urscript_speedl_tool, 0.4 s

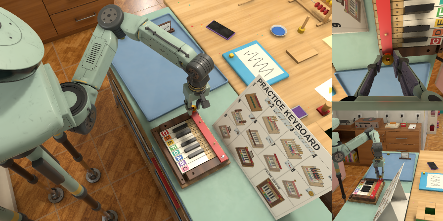R 107 915 558, 0 100 0, -92 0 -39, 28. Base. Camera 1012, 0 86 51, 100 0 0

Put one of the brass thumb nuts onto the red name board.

speedl(in_tool([0.001, -0.002, 0.021, 0.00, 0.00, 0.00]), a=5)
rq_move(253)
set_base([0.000, 0.000, 0.000])
